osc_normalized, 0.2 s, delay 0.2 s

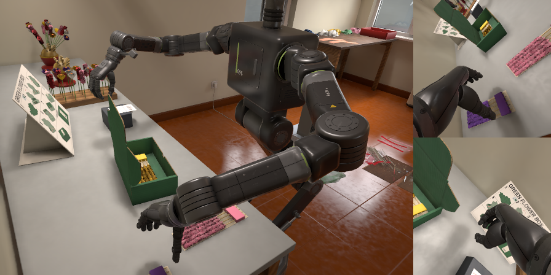R 515 -322 981, 0 0 -100, 94 35 0, 21, tips 15 29 124, 21 65 125, 4 65 125, -13 66 121, -27 68 109. L 507 372 882, 17 3 -99, -15 99 0, 94, tips 15 8 124, 21 -101 126, 4 -102 125, -13 -102 121, -28 -99 105. Base. Camera 656 831 1439, -41 -77 -50, -90 44 6

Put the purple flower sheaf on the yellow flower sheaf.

[0.002, 0.001, -0.001, 0.000, 0.000, 0.000, 0.55, 0.000, 0.000, 0.000, 0.000, 0.000, 0.000, 0.000, 0.000, 0.000, 0.000, 0.000, 0.000, 0.000, 0.000, 0.000, 0.006, 0.012, -0.103, -0.003, -0.003, -0.004, -0.96, 0.000, 0.000, 0.000, 0.000, 0.000, 0.000, 0.000, 0.000, 0.000, 0.000, 0.000, 0.000, 0.000, 0.000, 0.000, 0.000, 0.000, 0.000]
